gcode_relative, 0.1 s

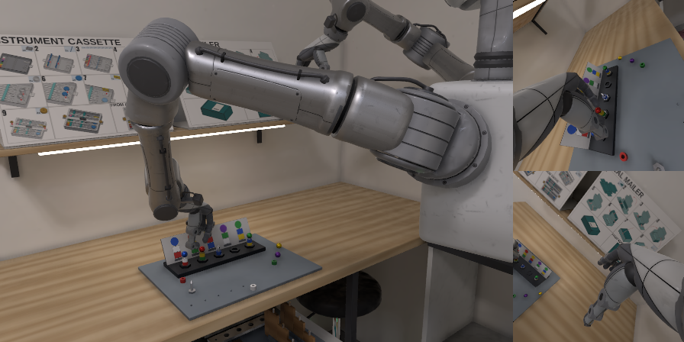R 544 -140 452, 0 0 -100, 100 0 0, 104, tips 9 -10 133, 25 112 135, 7 113 135, -11 113 131. L 630 209 79, 2 -2 -100, -32 95 -3, 11, tips 16 -31 122, 18 -70 124, 7 -47 80, -11 -44 71. Base. Camera -158 824 497, 67 -70 -23, -73 -69 -2

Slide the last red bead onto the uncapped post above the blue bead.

T1 G91 G1 X0.2 Y0.5 Z-0.1
T2 G91 G1 X-3.4 Y19.9 Z-5.6 A0.1 B-0.1 C-4.5 S10.9
